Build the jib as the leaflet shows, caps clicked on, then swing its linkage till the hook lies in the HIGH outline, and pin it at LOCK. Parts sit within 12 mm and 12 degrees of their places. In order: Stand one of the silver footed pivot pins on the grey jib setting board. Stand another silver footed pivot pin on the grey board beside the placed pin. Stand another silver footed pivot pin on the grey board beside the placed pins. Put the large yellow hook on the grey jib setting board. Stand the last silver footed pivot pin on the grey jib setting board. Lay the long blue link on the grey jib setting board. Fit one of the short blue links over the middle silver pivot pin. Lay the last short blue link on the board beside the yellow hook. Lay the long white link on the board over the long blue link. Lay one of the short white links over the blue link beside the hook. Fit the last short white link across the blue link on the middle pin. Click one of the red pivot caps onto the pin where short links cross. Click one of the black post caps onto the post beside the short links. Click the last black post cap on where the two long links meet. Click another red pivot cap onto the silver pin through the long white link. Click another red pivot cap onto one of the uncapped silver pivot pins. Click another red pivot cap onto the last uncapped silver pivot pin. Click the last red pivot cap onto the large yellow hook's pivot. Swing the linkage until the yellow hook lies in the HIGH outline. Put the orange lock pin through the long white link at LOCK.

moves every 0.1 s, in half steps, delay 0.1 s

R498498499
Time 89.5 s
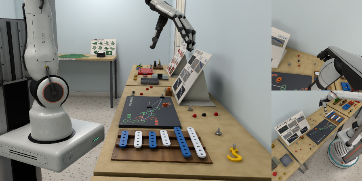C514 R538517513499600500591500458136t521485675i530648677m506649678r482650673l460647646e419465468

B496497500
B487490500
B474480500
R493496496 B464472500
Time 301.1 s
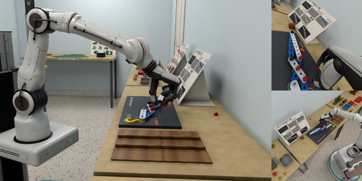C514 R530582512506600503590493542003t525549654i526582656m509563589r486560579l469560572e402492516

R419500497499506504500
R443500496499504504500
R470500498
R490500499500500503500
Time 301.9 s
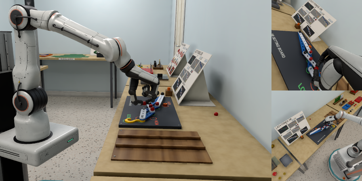C514 R512582512505600502593494537003t525549654i526582656m509563589r486560579l469560572e384490521

R499508510t501511495i502489495m500501500r499501500l501500501
R499518520t501513495
R497520519i502488495
R498514509t501514494
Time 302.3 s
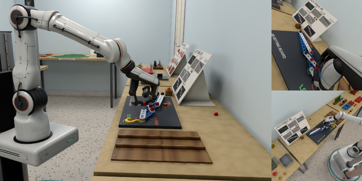C514 R512584514505600502593495538003t525549654i526581656m509564589r486561580l469560572e385490521

R500512503i502488494
R499514502
R497516500
R498516499
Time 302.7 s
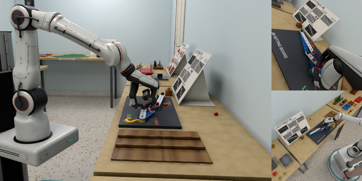C514 R512588515505600502593495537002t524549654i526581656m509564589r485561580l469560573e386490520

R498518499
R498522499
R498520499
hold
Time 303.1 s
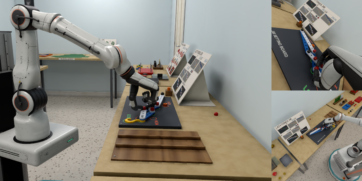C514 R512590515505600502593494537003t524549653i526581655m509564589r485561580l469560573e386490520

R497508500
R497498500t501510497i502490496
R498496499t501503499i501496499
R498498499t500499500i500500499l500500501
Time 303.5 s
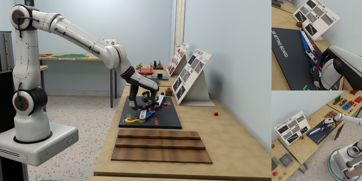C514 R512589515505600502593495537003t524549653i526581656m509564589r485561580l469560573e386490520

Rt500498499i500501499l500500501
Rt500498499i500502499l501500500
Rt500498500i500502500l501500500
Rt500495501i499506500m500499502r500499502l501499501
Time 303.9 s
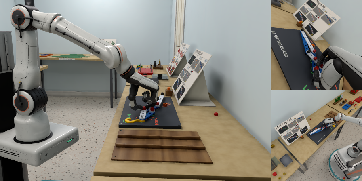C514 R512589515505600502593495538006t524546653i526584655m509564589r485561580l469560573e386490520

Ri499507501m500499508r500498506l500500504
Rt500498501i499505501m500497511r500498505l500498505
Rm499498511r501496506l501497508
Rm499500508r500498507l501497505
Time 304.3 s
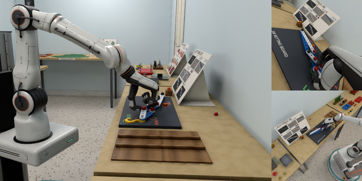C514 R512589515505600502593495537012t524543654i525590656m509562599r486559585l469558577e386490520

Rr500499506l501499503
Rm500501503r500501505l501500502
Rt501500501l501500502
hold
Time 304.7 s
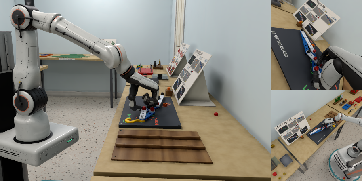C514 R512589515505600502593495538012t524543654i525591657m509562604r486557592l469556582e386490520

Rl500499502
hold
R503488500
R513468500
R533460502500504500500
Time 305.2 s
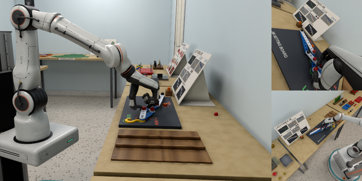C514 R512587515505600502593495537012t525543655i525591657m509562605r486557593l469555585e386490520

R561474502500512500500
R587490503500518500500
R600498503500520500500
R607498504500522497500
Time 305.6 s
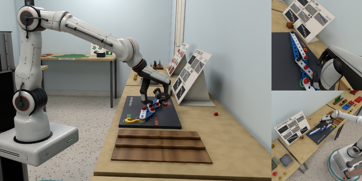C514 R524583516504600502595495530012t525543655i525591657m509562605r486557593l469555585e394491519

R610498504500522497500
R610498504498520496500
R610498504498520496500
R610496504500520494500
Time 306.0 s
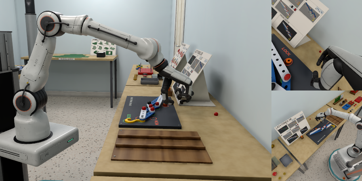C514 R551583516503600501599497514012t525543655i525591657m509562605r486557593l469555585e414496518

R610498504500520494500
R610498504498520496500
R610498504498522496500
R605500503500522494500
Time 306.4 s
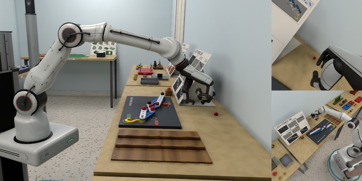C514 R575583517503600500600497499012t525543655i525591657m509562605r486557593l469555585e434507518

R595504505500518494500
R570516501498514496500
R537532500
R514532499
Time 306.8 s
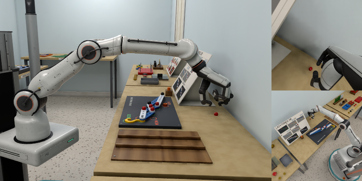C514 R593586517503600500599497486012t525543655i525591657m509562605r486557593l469555585e452524520

R501516498
hold
R498496499
hold
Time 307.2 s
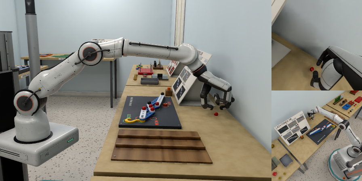C514 R594590517505600499599495486012t525543655i525591657m509562605r486557593l469555585e453525520

hold
R502510504
R507520511
R507526511
R502520504
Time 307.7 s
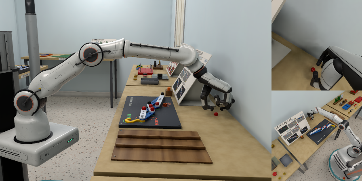C514 R595592519505600499599495486012t525543655i525591657m509562605r486557593l469555585e454527521

R500518500
R497516500
R497510500
hold
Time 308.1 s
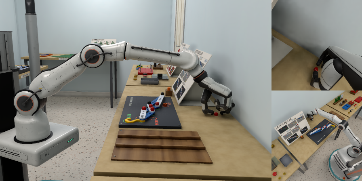C514 R595597519505600499599495486012t525543655i525591657m509562605r486557593l469555585e455528521

R498500499t499500500
Rt499505500i500495500
Rt500505500
Rt500504500i500495500
Rt501502500i501495500
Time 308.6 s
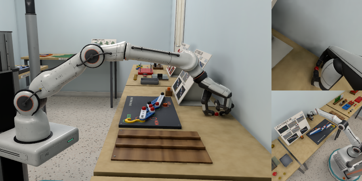C514 R595597519505600499599495486006t524547655i525587657m509562605r486557593l469555585e455528521

Rt500502500i501495500
Rt500502500i501495500
Rt500499499i500499499
Rt500502498i500496497m500500497r500500498l501501497
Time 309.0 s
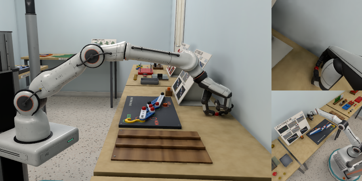C514 R595597519505600499599495486003t524548655i526584657m509562605r486557593l469555585e455528521

Rt501506497i501494496m500500495r500500496l501501496
Ri501493497r500500496
Rt501508498i501493498m500500495r500500496l501501496
Rm500500496r500500496
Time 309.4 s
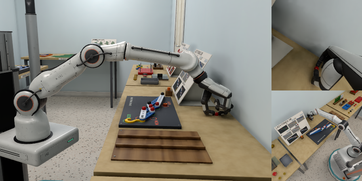C514 R595597519505600499599495486002t525548654i526582656m509562600r486557590l470556581e455528521

Rm500500496r500500496l501501497
Rm500500496r500501496l500501497
Rm500500496r499501496l500501497
R498486499m500500496r499501496l500501497
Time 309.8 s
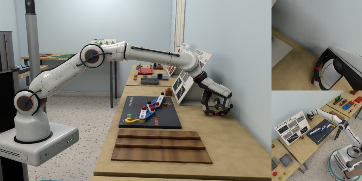C514 R595597519505600499599495486002t525549654i526582656m509562595r486558585l470558577e455528521

R498462499m500500496r499501496l500501497
R484438494t501508497i502492497m500501497l500501497
R462424486
R438438477500498500500m500502498r500502499
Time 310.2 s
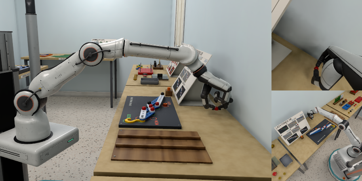C514 R593588519505600499599495486002t525549654i526582657m509563590r486558581l469559573e454526521

R419468468500492500500
R408492464500488500500
R402498461502490501500
R399500461500492503500
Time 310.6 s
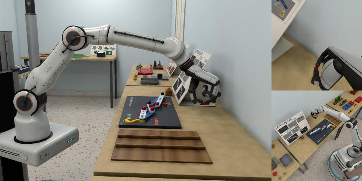C514 R576582512507600499599493492003t525549654i526582657m509564589r486560580l469559572e438510518

R397500460500492503500
R396500459500490503500
R397498460500490503500
R396500459502490504500i501492496r500501499
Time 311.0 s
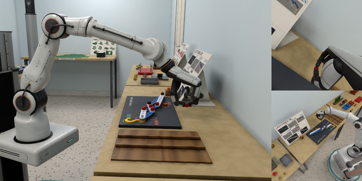C514 R554582504507600500600493498003t525549654i526582657m509564589r486560580l469559572e419498516

R399500461502490504500
R396500459500490506500
R399498461499492504500
R400498460500492503500
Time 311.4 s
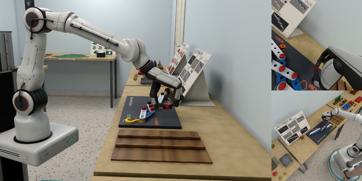C514 R532582496507600500600493505003t525549654i526582657m509564589r486561579l469559572e401492516

R402500461500490503500
R412500465502492504500
R431500473500494506500
R455500482499496504500
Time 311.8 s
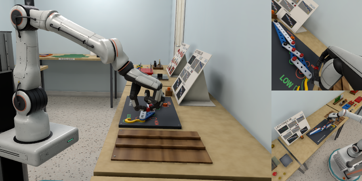C514 R512582488507600501599493511003t525549654i526582657m509564589r486561579l469559572e386490519

R479500490
hold
hold
hold
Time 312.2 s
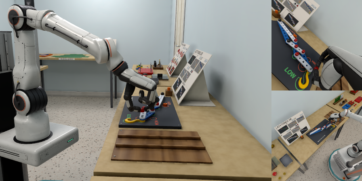C514 R508582487506600500599494512003t525549654i526582657m509564589r486561579l469559572e383490521

hold
hold
R497500500
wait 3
R501508508t502510496i501491495
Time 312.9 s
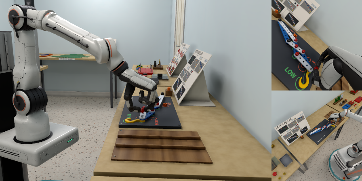C514 R508582487505600500599495512003t525549654i526582657m509564589r486561579l469559572e383490521

R503518518t502513494i502488493
R501520517i502487493
R499514510t502514494
R497512503
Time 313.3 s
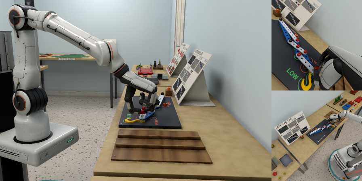C514 R509585490505600500599495512003t525549654i526581656m509564589r486561579l469559572e384490521

R498514499
R498514499
R498516499
R498518499
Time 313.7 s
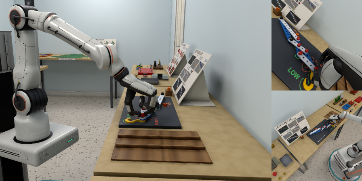C514 R509588490505600500599495512002t525549654i526581656m509564589r486561579l469559572e385490520

R497524500
R497522500
hold
R499508502
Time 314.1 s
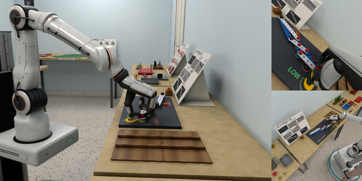C514 R509590490506600500599494512003t525549653i526582655m509564589r486561579l469559572e385490520

R497498500
R497498500
hold
hold
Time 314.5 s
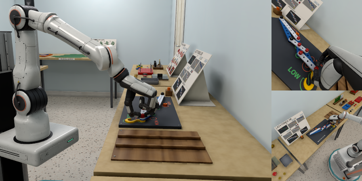C514 R509589490505600500599495512002t525549654i526582656m509564589r486561579l469559572e385490520

R513500506500502500500t500512495i502488495
R527502512500504500500t500510496i502489496
R534502518500506500500i502490496
R532502524501508498500t502509496i502491496
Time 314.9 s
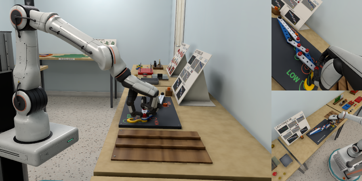C514 R512589491505600500599495511003t524549654i526582656m509564589r486561579l469559572e387490519

R531502526501508498500
R526502528500506500500t502508497i501492497
R524502528500504500500
R519502527501504498500i501493497
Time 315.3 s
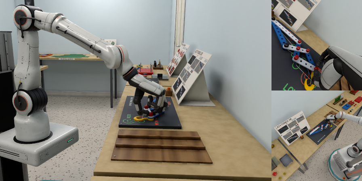C514 R518589496505600500600495505003t524549654i526581656m509564589r486561579l469559572e390490519

R511502518
hold
hold
hold
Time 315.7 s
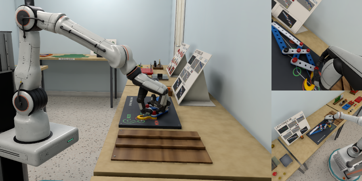C514 R521589500505600501600495503003t524549654i526582657m509564589r486561579l469559572e392491519

R498498499
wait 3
Rt501505498i501496498
Rt500501500i500499500
Rt500499500i500501500
Rt500498500i500501500
Rt500498500i500502500
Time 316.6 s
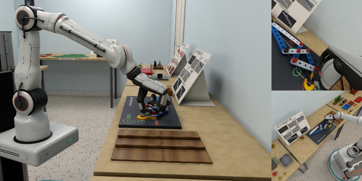C514 R521589500505600501600495503005t524548655i526583657m509564589r486561579l469559572e391491519

Rt500497500i500502500
Rt500493500i499508499m500499505r500499502l501498503
Rt500495500i499507499m500498510r500499505l500498505
Rt500498500i499505500m500497511r500495507l501496506
Rt500501500m500499510r500498508l501498507
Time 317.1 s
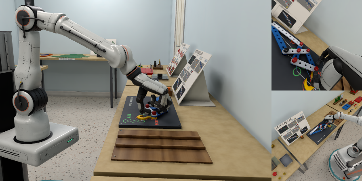C514 R521589500505600501600495503012t524543655i525588656m509564591r486560581l469558574e392491519

Rm500500507l501500505
Ri500499500r500501505l500501504
Rr500500503l500500503
Rr500500503
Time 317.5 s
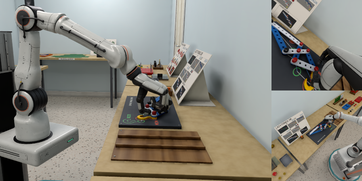C514 R521589500505600501600495503013t524542655i525591657m509562604r486558590l470556582e392491519

Rr500500502l501500502
R499492502m500500501
R501472508
R505458525500498500500
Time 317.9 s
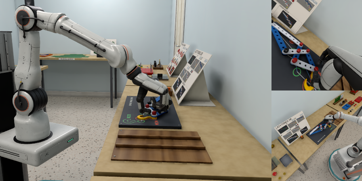C514 R522588500505600501600495503012t524543655i525591657m509562605r486558593l470556585e391491519

R513464550497492500500
R519480576499488502500
R526492593500486500500
R528498600501486498500
